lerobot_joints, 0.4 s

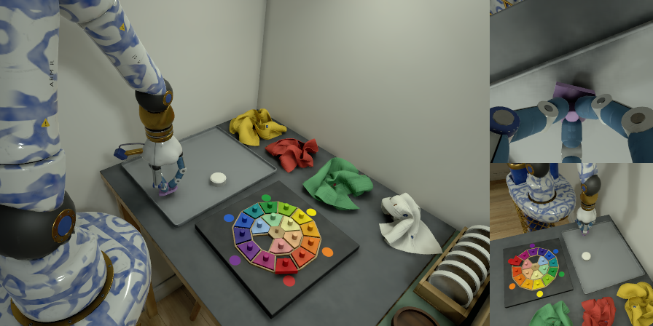R joints -21 16 -10 135 6 29 -17, 374 68 42, 1 0 -100, 92 39 1, 8, tips 0 -11 146, 11 6 146, -10 6 146. Torso joints 483. Base. Camera -47 -406 611, 67 40 -62, 55 -83 6
{"j1.pos": -21.2, "j2.pos": 16.0, "j3.pos": -9.9, "j4.pos": 134.8, "j5.pos": 5.8, "j6.pos": 28.7, "j7.pos": -16.5, "grip.pos": 5, "thumb_x.pos": 0.0, "thumb_y.pos": -11.2, "thumb_z.pos": 146.1, "index_x.pos": 10.9, "index_y.pos": 6.0, "index_z.pos": 146.3, "middle_x.pos": -9.9, "middle_y.pos": 6.2, "middle_z.pos": 146.0, "t1.pos": 482.7, "forward.pos": 0.0, "left.pos": 0.0, "turn_left.pos": 0.0}

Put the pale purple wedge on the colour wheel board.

{"j1.pos": -16.9, "j2.pos": 10.9, "j3.pos": -17.4, "j4.pos": 134.7, "j5.pos": 6.1, "j6.pos": 34.5, "j7.pos": -6.8, "grip.pos": 0, "thumb_x.pos": 0.0, "thumb_y.pos": -4.3, "thumb_z.pos": 143.1, "index_x.pos": 0.8, "index_y.pos": 1.0, "index_z.pos": 141.3, "middle_x.pos": -1.1, "middle_y.pos": 0.9, "middle_z.pos": 141.0, "t1.pos": 482.7, "forward.pos": 0.1, "left.pos": 0.1, "turn_left.pos": 0.0}
